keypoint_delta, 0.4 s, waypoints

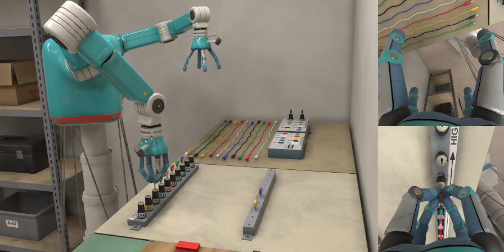R -119 407 1089, -1 100 -1, -44 0 90, 6, tips 0 -10 122, 10 0 122, 0 10 122, -10 0 121. L 47 157 1712, 0 100 0, 13 0 -99, 126, tips 0 73 123, 73 0 123, 0 -73 123, -73 0 123. Base. Camera 498, -1 23 97, 100 5 0

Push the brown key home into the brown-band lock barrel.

R499515500498500505504500495t500508496i491500495m500488493r510500495 L500500500 B500500500
